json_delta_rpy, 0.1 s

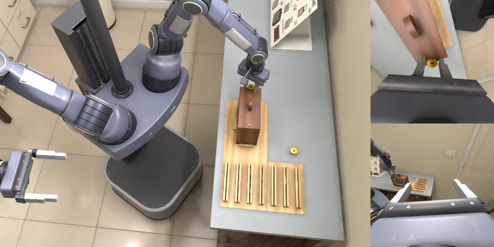R 230 -433 1313, 78 59 -21, 62 -77 16, 110. L 387 300 964, -1 0 -100, -100 -1 1, 34. Base. Camera 731 -474 2169, -33 36 -87, 80 60 -6

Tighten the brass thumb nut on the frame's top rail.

{"left": {"position": {"x": -0.6, "y": -0.3, "z": 0.1}, "rotation": {"roll": -0.1, "pitch": 0.0, "yaw": 11.1}}}
